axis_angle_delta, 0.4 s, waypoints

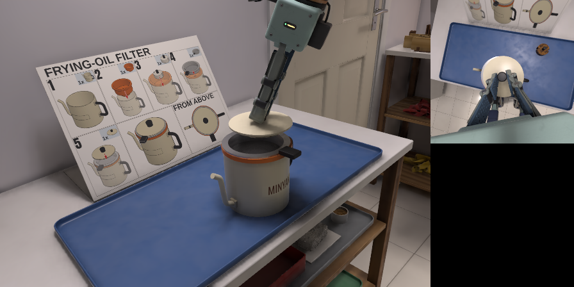R 429 27 1012, 35 10 -93, 29 -96 0, 23. Camera 117 508 1221, 60 -67 -43, -77 -64 -8

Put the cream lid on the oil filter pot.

position: 0.0 1.5 -1.9; rotation: 0.95 -0.22 0.22 0.2; gripper: 0.0
